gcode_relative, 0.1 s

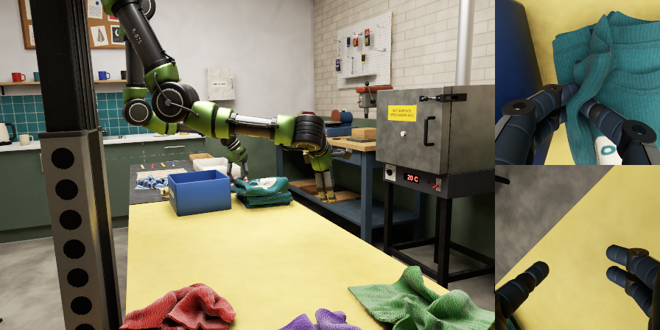R 640 -248 964, 31 25 -92, -40 -84 -36, 56, tips 0 -37 146, 12 36 147, -12 36 147. L 429 307 888, -5 0 -100, 100 -1 -5, 0, tips 0 7 146, 12 -6 148, -12 -6 147. Base. Camera 270 -1244 1227, 13 98 -17, 99 -14 -4

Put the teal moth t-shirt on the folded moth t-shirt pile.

T1 G91 G1 X0.0 Y0.0 Z0.0 A0.0 B0.0 C0.0 S56.1
T2 G91 G1 X2.6 Y0.1 Z-0.9 A0.0 B-0.7 C0.0 S0.0
